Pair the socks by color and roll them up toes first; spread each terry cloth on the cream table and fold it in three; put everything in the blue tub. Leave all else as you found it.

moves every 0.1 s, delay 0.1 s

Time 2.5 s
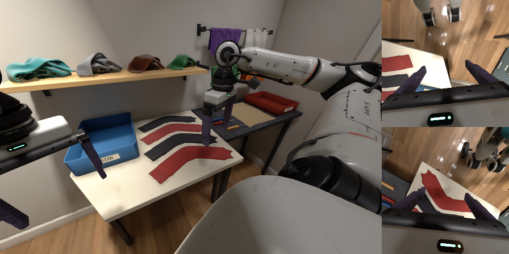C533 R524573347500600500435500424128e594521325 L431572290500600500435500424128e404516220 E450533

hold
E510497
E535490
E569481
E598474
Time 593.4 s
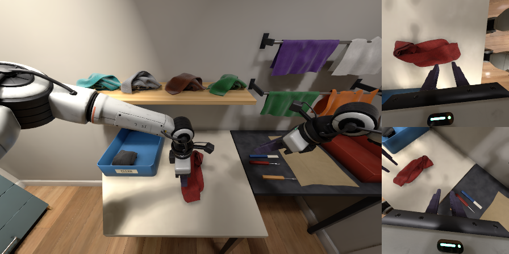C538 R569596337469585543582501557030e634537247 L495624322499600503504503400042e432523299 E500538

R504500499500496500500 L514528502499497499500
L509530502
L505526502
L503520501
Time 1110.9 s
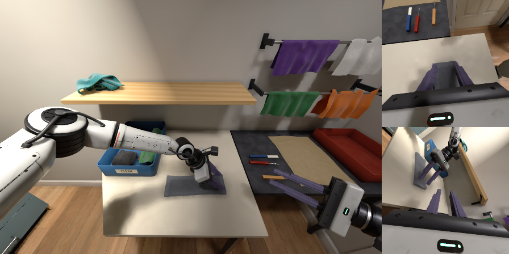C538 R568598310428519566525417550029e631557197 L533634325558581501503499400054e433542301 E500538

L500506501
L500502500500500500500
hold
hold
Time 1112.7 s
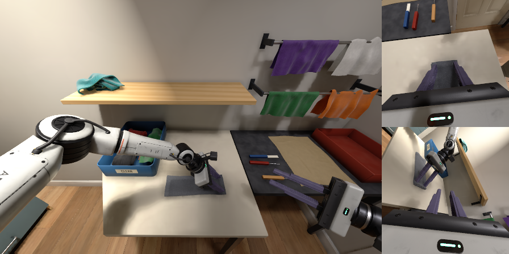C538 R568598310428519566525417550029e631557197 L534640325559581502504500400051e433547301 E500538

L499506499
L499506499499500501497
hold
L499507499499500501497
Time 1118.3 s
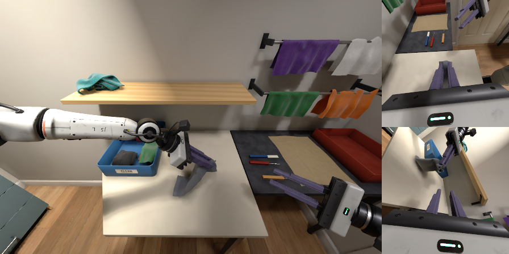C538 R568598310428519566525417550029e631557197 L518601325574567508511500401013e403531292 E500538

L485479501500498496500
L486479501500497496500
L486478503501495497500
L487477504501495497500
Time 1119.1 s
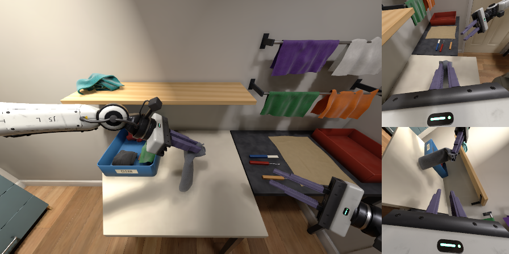C538 R568598310428519566525417550029e631557197 L506581327578560518523500403013e388525280 E500538

L492481506500496498500
L495486505500497499500
L498493503
L499498501
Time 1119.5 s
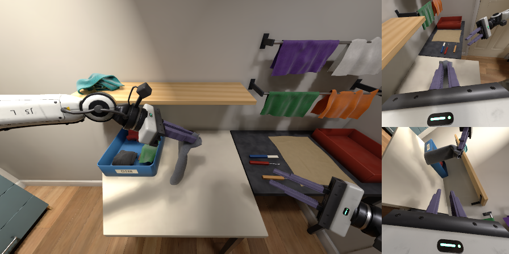C538 R568598310428519566525417550029e631557197 L502572330578557524529500404013e385522277 E500538

hold
hold
hold
hold
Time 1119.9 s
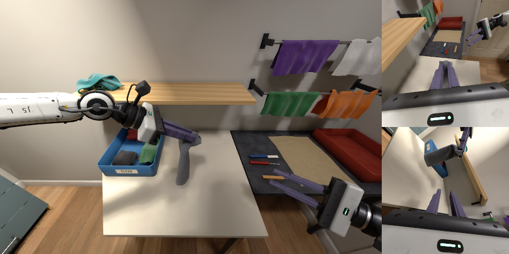C538 R568598310428519566525417550029e631557197 L502572330578557524530500405013e385522276 E500538

hold
hold
hold
hold
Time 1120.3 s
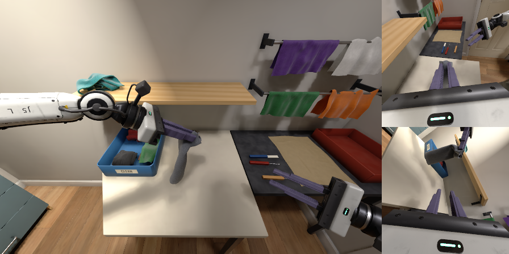C538 R568598310428519566525417551029e631557197 L502572331578557524530500405013e385522276 E500538

hold
hold
hold
hold
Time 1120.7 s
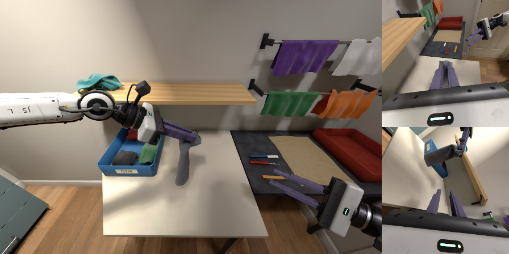C538 R568598310428519566525417551029e631557197 L502572330578557524530500405013e385522276 E500538

hold
hold
hold
hold
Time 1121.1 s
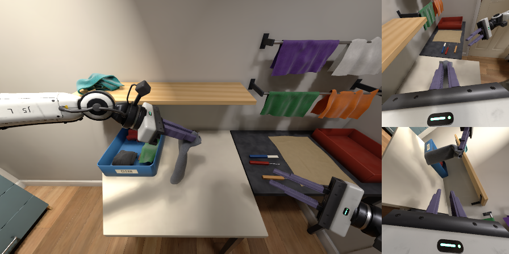C538 R568598310428519566525417550029e631557197 L502572330578557524530500405013e385522276 E500538

hold
hold
hold
hold
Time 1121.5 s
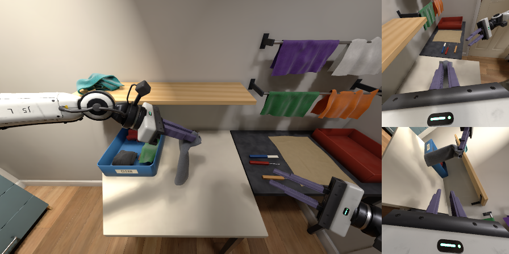C538 R568598310428519566525417550029e631557197 L502572330578557524530500405013e385522276 E500538

hold
hold
hold
hold
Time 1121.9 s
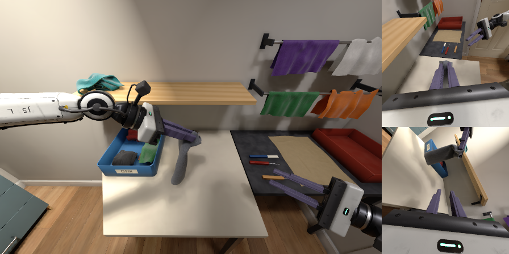C538 R568598310428519566525417550029e631557197 L502572330578557524530500405013e385522276 E500538

hold
hold
hold
hold
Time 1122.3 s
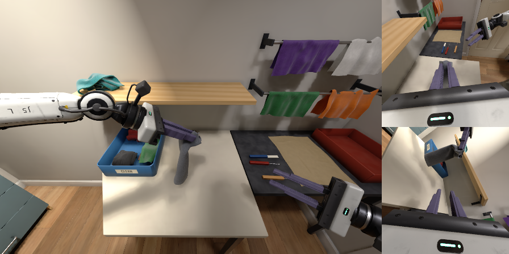C538 R568598310428519566525417550029e631557197 L502572330578557524530500405013e385522276 E500538

hold
hold
hold
hold
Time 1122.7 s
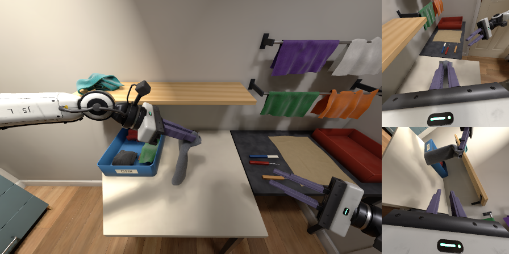C538 R568598310428519566525417550029e631557197 L502572330578557524530500405013e385522276 E500538

hold
hold
hold
hold
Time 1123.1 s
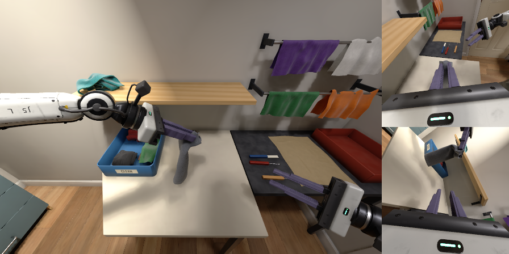C538 R568598310428519566525417550029e631557197 L502572330578557524530500405013e385522276 E500538

hold
hold
hold
hold
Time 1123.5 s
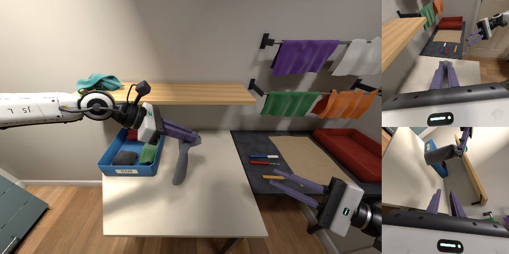C538 R568598310428519566525417550029e631557197 L502572330578557524530500405013e385522276 E500538

hold
hold
hold
hold
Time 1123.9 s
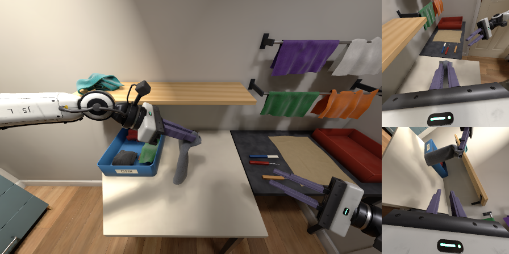C538 R568598310428519566525417550029e631557197 L502572330578557524530500405013e385522276 E500538

hold
hold
hold
hold
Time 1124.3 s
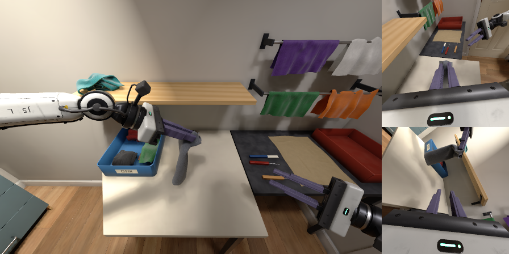C538 R568598310428519566525417550029e631557197 L502572330578557524530500405013e385522276 E500538

hold
hold
L495495501501497499500
L490490502501494499500
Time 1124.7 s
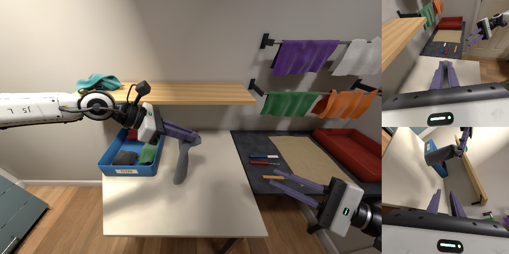C538 R568598310428519566525417550029e631557197 L502572330578557524530500405013e385522276 E500538

L484484503501491499500e491483483
L480481505500489499500e491480480
L479479506500488499500e491482479
L478481507501488499500e492484479
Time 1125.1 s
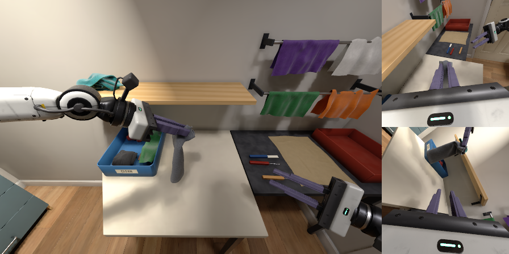C538 R568598310428519566525417550029e631557197 L495565332576555535542500409013e381515270 E500538

L477483508501488499500
L477485508501488499500
L477488509501488499500e490502485
L477490510501488499500
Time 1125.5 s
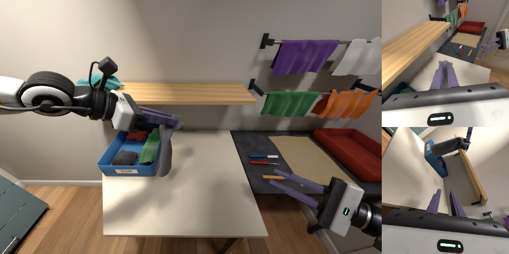C538 R568598310428519566525417550029e631557197 L485558335569554549558500418012e378510260 E500538

L475494511500487500496
L475495512500485500500e493507492
L474496513500484500500
L472497515500483500500
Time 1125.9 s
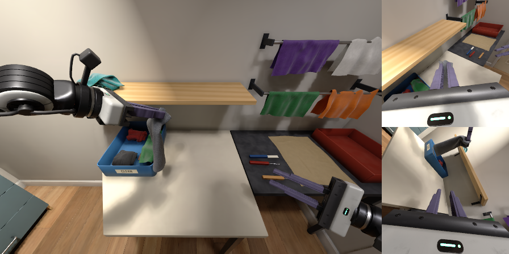C538 R568598310428519566525417550029e631557197 L475554340558553562572500431011e374513256 E500538

L472496517500483500500
L473497518500483500500
L473498519500483500500
L474498519500484500500e504494504
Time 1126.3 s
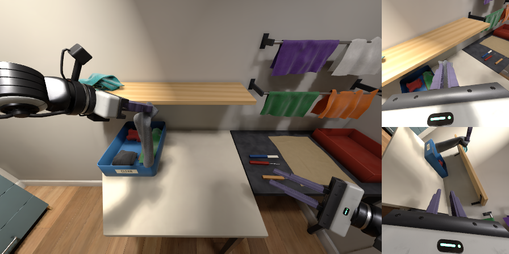C538 R568598310428519566525417550029e631557197 L463553347541553574587500451011e373514255 E500538

L476499519500484500500
L479500518500484500500
L481504517500485500500
L482509517500487500500
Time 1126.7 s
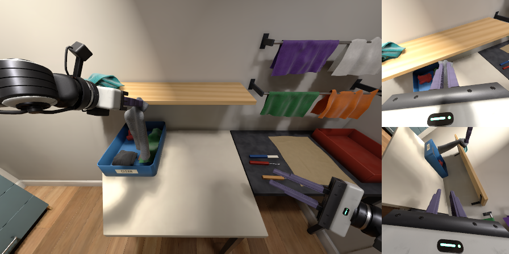C538 R568598310428519566525417551029e631557197 L452553355523553582596500473011e375512258 E500538

L483514518500487500500
L486518518500488500500
L490516515500490500500e510499515
L493512510500493500500e509498511
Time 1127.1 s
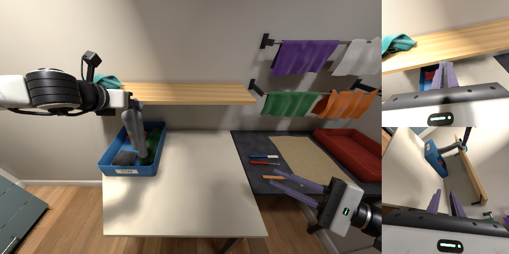C538 R568598310428519566525417550029e631557197 L445559363507553585600500492011e379512264 E500538

R500500500501500500500 L495506505500496500500
hold
L500500500500499500500
hold
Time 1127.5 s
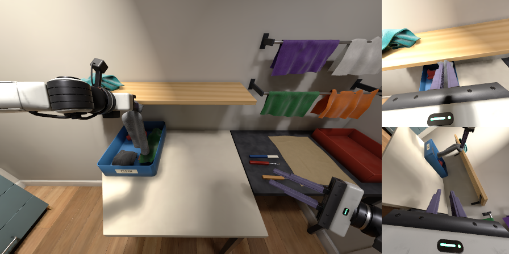C538 R568598310428518567525417550029e630558197 L443562366501553585600499499011e381512267 E500538

hold
hold
hold
hold
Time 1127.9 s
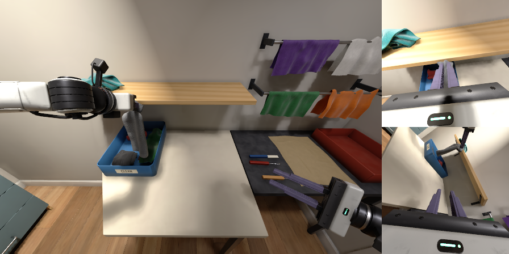C538 R568598310428518567525417550029e630558197 L443562366501553585600500499011e381512267 E500538

hold
hold
hold
hold
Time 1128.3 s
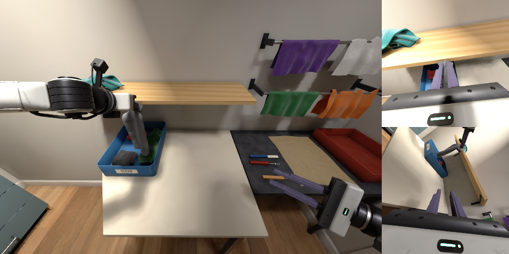C538 R568598310428518567525417550029e630558197 L443562366501553585600500499011e381512267 E500538

hold
hold
hold
hold
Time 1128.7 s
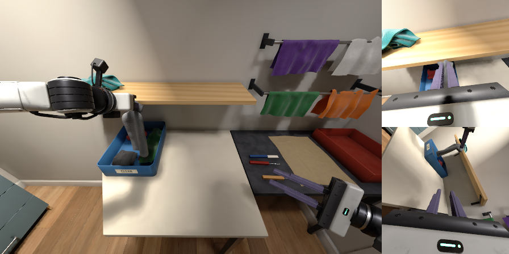C538 R568598310428518567525417550029e630558197 L443562366501553585600500499011e381512267 E500538

hold
hold
hold
hold
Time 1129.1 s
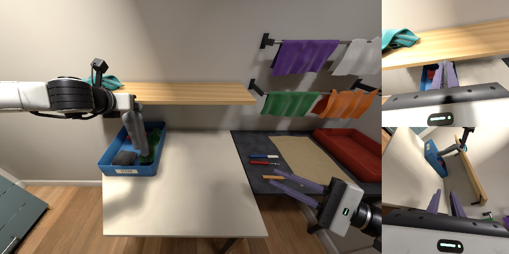C538 R568598310428518567525417550029e630558197 L443562366501553585600500499011e381512267 E500538

hold
hold
hold
hold
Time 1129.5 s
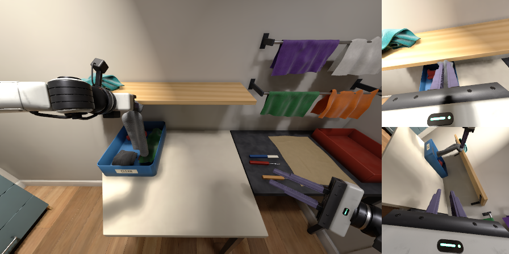C538 R568598310428518567525417550029e630558197 L443562366501553585600500499011e381512267 E500538

hold
hold
hold
hold
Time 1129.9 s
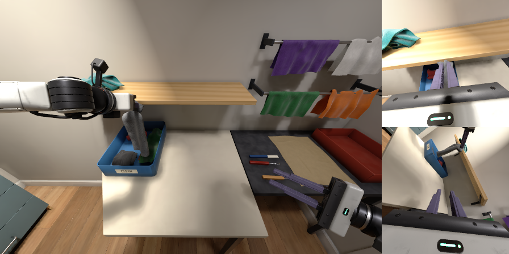C538 R568598310428518567525417550029e630558197 L443562366501553585600500499011e381512267 E500538

hold
hold
hold
hold
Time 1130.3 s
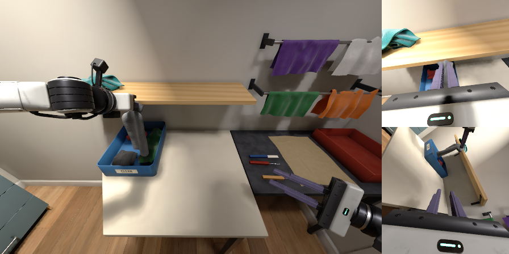C538 R568598310428518567525417550029e630558197 L443562366501553585600500499011e381512267 E500538

hold
hold
hold
hold
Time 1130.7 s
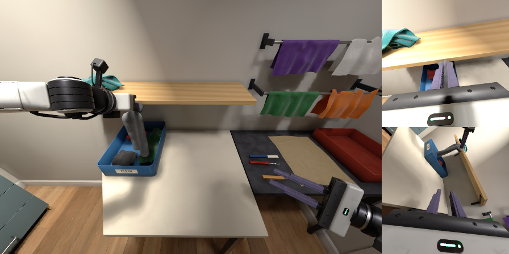C538 R568598310428518567525417550029e630558197 L443562366501553585600500499011e381512267 E500538

hold
hold
hold
hold
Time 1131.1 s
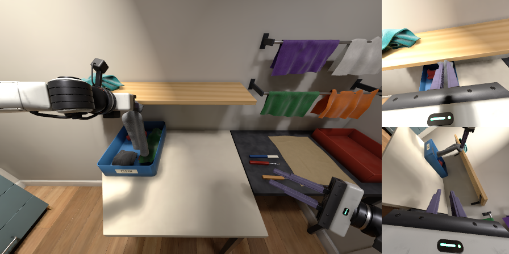C538 R568598310428518567525417550029e630558197 L443562366501553585600500499011e381512267 E500538

hold
hold
hold
hold
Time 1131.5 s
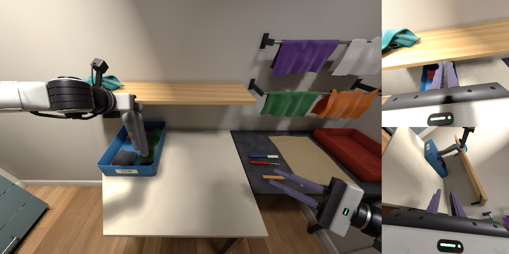C538 R568598310428518567525417550029e630558197 L443562366501553585600500499011e381512267 E500538

hold
hold
hold
hold
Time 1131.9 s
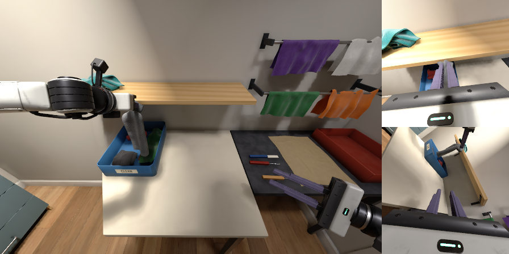C538 R568598310428518567525417550029e630558197 L443562366501553585600500499011e381512267 E500538

hold
hold
hold
hold
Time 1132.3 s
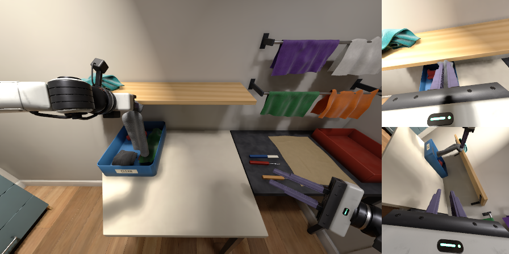C538 R568598310428518567525417550029e630558197 L443562366501553585600500499011e381512267 E500538

hold
L501504499
L502509498
L502515498
L503519499
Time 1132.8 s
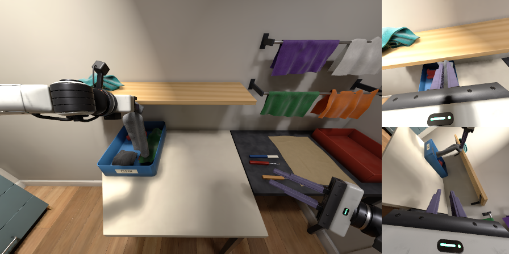C538 R568598310428518567525417550029e630558197 L443564366501553585600499499011e381512268 E500538

L503521499
L502520500
L501520501e502506506
L500521502e504505507
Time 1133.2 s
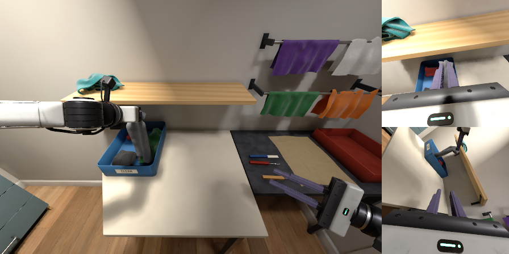C538 R568598310428518567525417550029e630558197 L445572365501553585600500499011e382516271 E500538

L500520503
L500519505
L500519507499501500500
L500519509
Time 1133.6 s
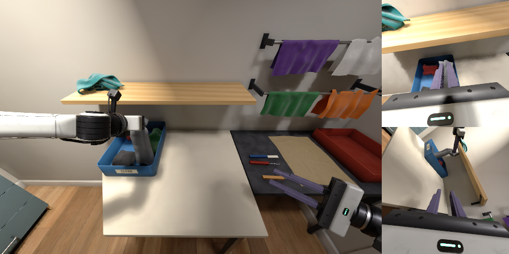C538 R568598310428518567525417550029e630558197 L445581367501553585600500499011e383520274 E500538

L500518511
L501517511500500500500
L500517511500501500500
L500517511500501500500e501515505
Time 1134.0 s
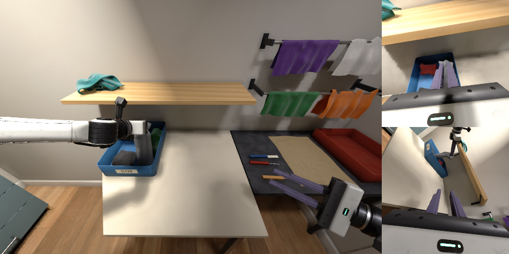C538 R568598310428518567525417550029e630558197 L445590372502554584600500498011e385524277 E500538

L500517511499501500500
L500517511
L500516512500501500500
L499515512500502500500
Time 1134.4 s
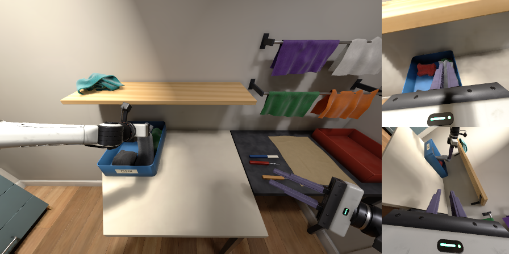C538 R568598310428518567525417550029e630558197 L445597377503554584600500496011e387530280 E500538

L499512510
L500509506
L500505503
hold
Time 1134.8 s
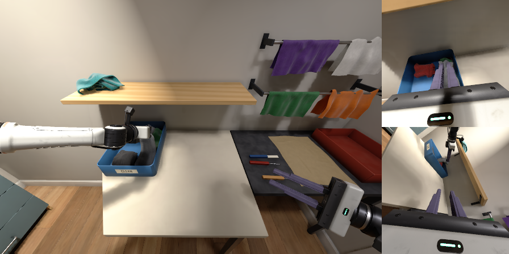C538 R568598310428518567525417550029e630558197 L445603381505555584600500494011e389533282 E500538

hold
hold
hold
L500503502
L500507504
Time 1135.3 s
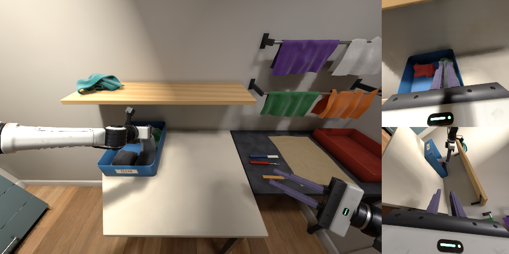C538 R568598310428518567525417550029e630558197 L445603381505554584600500494011e389534282 E500538

L500511506500501500500
L499514508
L499515509500501500500e507505506
L500514509e507506506
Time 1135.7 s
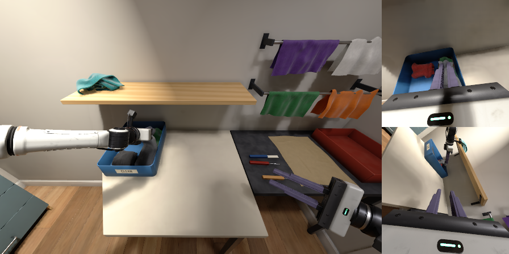C538 R568598310428518567525417550029e630558197 L445609384506555584600500493011e390537284 E500538

L500513509500501500500e506508505
L500514510
L499514511
L500513510499500500500
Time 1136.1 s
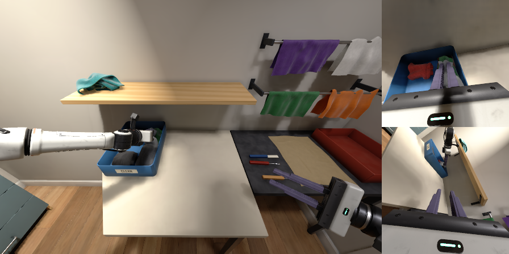C538 R568598310428518567525417550029e630558197 L444615389507555584600500492011e393540286 E500538

L499513511e506513503
L499513511499500500500e506514503
L499513511499500500500
L499512512499500500500
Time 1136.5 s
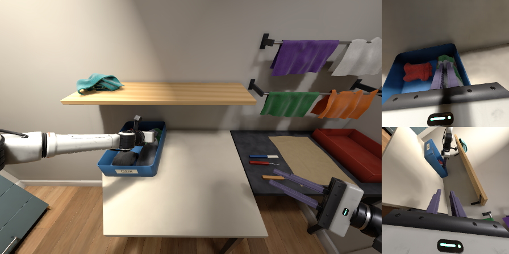C538 R568598310428518567525417550029e631558197 L444621394507556583600500492011e397545288 E500538

L499511513498500500500
L499511513497499500500
L500510514497498501500
L500509514497498501500
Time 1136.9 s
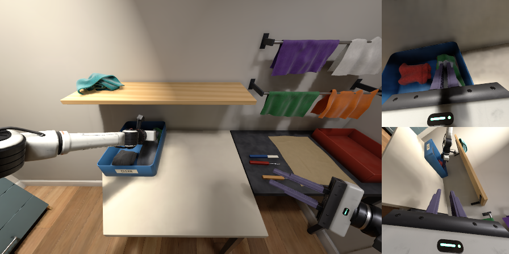C538 R568598310428518567525417550029e631558197 L444626399506559581600500493011e402547291 E500538

L499507511497498500500
L499505508498499500500
L499502505
R500500500
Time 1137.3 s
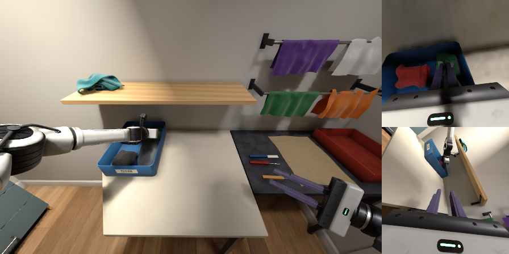C538 R568598310428518567525417550029e630558197 L444628404504562579600500495011e409548295 E500538

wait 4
L500501501500500500540
L500501501500500500540
L500501500500499500540
L500501500500499500540
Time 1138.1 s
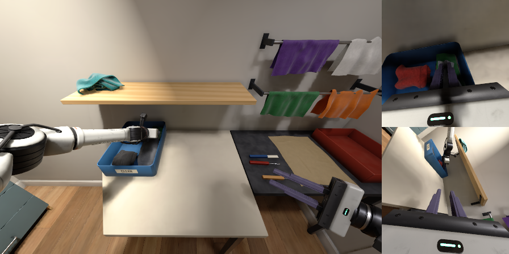C538 R568598310428518567525417550029e630558197 L443628404504562579600500495024e409548295 E500538

hold
hold
hold
hold
